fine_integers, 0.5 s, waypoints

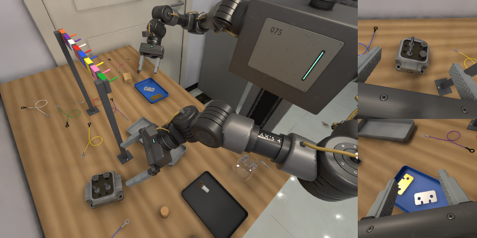R 290 -502 119, 70 43 -58, 53 -85 0, 65. L 660 -159 158, 73 -41 -54, -49 -87 0, 110. Base. Camera 753 79 622, -51 -40 -76, -67 74 6
28983,-50215,11881,-24856,-7068,-12903,6507,66037,-15938,15818,24808,-6532,13486,10970,0,0,0

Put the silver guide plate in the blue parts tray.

done
